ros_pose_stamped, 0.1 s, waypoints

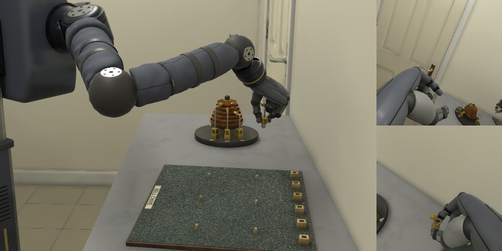R 312 -587 125, 21 29 -93, 76 -65 -3, 2, tips 15 34 124, 17 57 126, 7 44 63, -10 42 56, -22 41 51. L 417 129 312, -14 -92 -36, -91 26 -33, 12, tips 15 -28 124, 15 -66 126, 6 -44 74, -10 -40 66, -21 -39 59. Base. Camera -826 -1229 491, 76 59 -29, 61 -79 0
right_pose: {position: {x: 0.3116, y: -0.5871, z: 0.1253}, orientation: {x: -0.895, y: -0.408, z: -0.159, w: 0.088}}
right_gripper: {position: 0.0020}
right_thumb: {thumb_x: 0.0149, thumb_y: 0.0339, thumb_z: 0.1241}
right_index: {index_x: 0.0168, index_y: 0.0575, index_z: 0.1255}
right_middle: {middle_x: 0.0066, middle_y: 0.0443, middle_z: 0.0632}
right_ring: {ring_x: -0.0096, ring_y: 0.0420, ring_z: 0.0560}
right_little: {little_x: -0.0216, little_y: 0.0413, little_z: 0.0512}
left_pose: {position: {x: 0.4174, y: 0.1293, z: 0.3117}, orientation: {x: 0.417, y: -0.710, z: 0.441, w: 0.357}}
left_gripper: {position: 0.0123}
left_thumb: {thumb_x: 0.0147, thumb_y: -0.0277, thumb_z: 0.1240}
left_index: {index_x: 0.0150, index_y: -0.0662, index_z: 0.1258}
left_middle: {middle_x: 0.0061, middle_y: -0.0437, middle_z: 0.0740}
left_ring: {ring_x: -0.0099, ring_y: -0.0404, ring_z: 0.0656}
left_little: {little_x: -0.0213, little_y: -0.0392, little_z: 0.0595}
base: {forward: 0.0000, left: 0.0000, turn_left: 0.000}

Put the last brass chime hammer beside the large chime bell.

right_pose: {position: {x: 0.3594, y: -0.5352, z: 0.1505}, orientation: {x: -0.836, y: -0.497, z: -0.194, w: 0.128}}
right_gripper: {position: 0.0000}
right_thumb: {thumb_x: 0.0161, thumb_y: 0.0469, thumb_z: 0.1198}
right_index: {index_x: 0.0188, index_y: 0.0427, index_z: 0.1198}
right_middle: {middle_x: 0.0066, middle_y: 0.0443, middle_z: 0.0631}
right_ring: {ring_x: -0.0097, ring_y: 0.0422, ring_z: 0.0557}
right_little: {little_x: -0.0212, little_y: 0.0410, little_z: 0.0518}
left_pose: {position: {x: 0.4272, y: 0.1078, z: 0.3017}, orientation: {x: 0.417, y: -0.699, z: 0.417, w: 0.406}}
left_gripper: {position: 0.0118}
left_thumb: {thumb_x: 0.0148, thumb_y: -0.0276, thumb_z: 0.1240}
left_index: {index_x: 0.0148, index_y: -0.0663, index_z: 0.1258}
left_middle: {middle_x: 0.0057, middle_y: -0.0433, middle_z: 0.0733}
left_ring: {ring_x: -0.0100, ring_y: -0.0404, ring_z: 0.0654}
left_little: {little_x: -0.0219, little_y: -0.0401, little_z: 0.0587}
base: {forward: 0.0000, left: 0.0000, turn_left: 0.001}
